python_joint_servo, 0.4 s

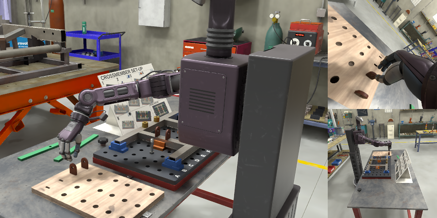R joints 71 18 -86 66 104 -56 -53, 535 41 67, 0 0 -100, -1 100 0, 16, tips 12 26 104, 20 54 105, 6 54 105, -9 34 56, -18 33 50. Torso joints 694. Base. Camera -290 788 588, 51 -81 -31, -84 -54 3
arm.servo_j([1.247, 0.316, -1.498, 1.158, 1.809, -0.973, -0.927])
arm.gripper.move(0.016)
arm.move_thumb(0.012, 0.026, 0.104)
arm.move_index(0.020, 0.054, 0.105)
arm.move_middle(0.006, 0.054, 0.105)
arm.move_ring(-0.009, 0.034, 0.056)
arm.move_little(-0.018, 0.033, 0.050)
torso.move(0.694)
base.move(0.000, 0.000, 0.000)

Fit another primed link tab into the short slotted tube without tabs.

arm.servo_j([1.238, 0.314, -1.498, 1.150, 1.804, -0.966, -0.934])
arm.move_little(-0.017, 0.033, 0.050)
